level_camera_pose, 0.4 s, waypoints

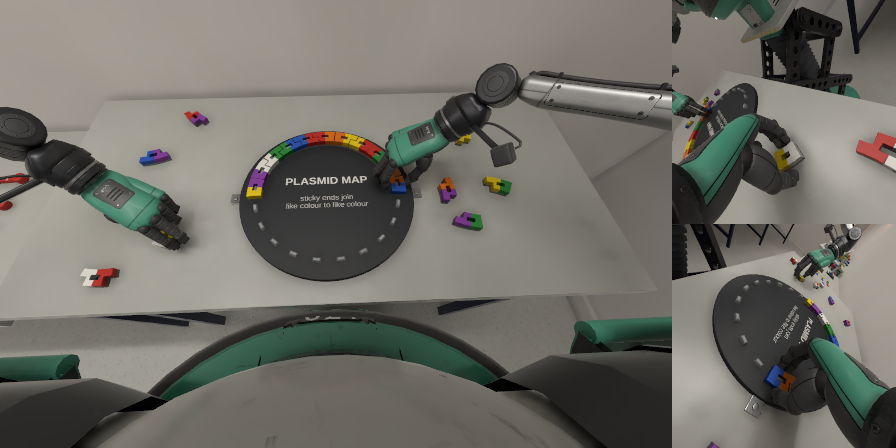R 132 417 304, -1 100 1, -99 -1 -11, 25, tips 15 27 124, 24 67 125, 6 67 125, -10 43 56, -22 42 51. L -328 428 185, 0 100 0, -91 0 42, 42, tips 15 -18 125, 23 -76 126, 6 -76 125, -10 -40 66, -22 -39 60. Base. Head -2 58. Camera 444, 0 90 44, 100 0 0
R533604326499600501401499489025t500500500i500500500m500500500r500500500l500500500 L418607296500600500409500542042t500500500i500500500m500500500r500500500l500500500 B500500500 E500500

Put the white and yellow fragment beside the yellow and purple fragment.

R533605326499600501401499489010t500511497i499495498m500494498l501499501 L418607296500600500409500542036t500494500i500506500m500505500l501500500
